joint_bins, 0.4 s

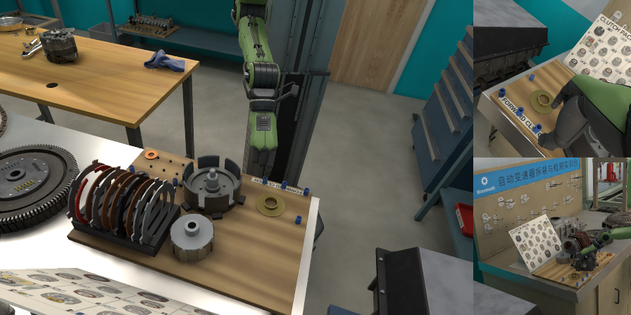R joints -25 2 108 -45 11, 339 -165 91, 1 8 -100, 99 -14 0, 33, tips 15 13 125, 15 80 125, 6 43 74, -10 40 66. Torso joints 925. Base. Camera 899 -337 617, -74 12 -66, 10 99 7

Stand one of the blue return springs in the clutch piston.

135 126 96 153 126 43 128 136 128 128 118 128 128 128 128 128 128 128 128 128 128 128
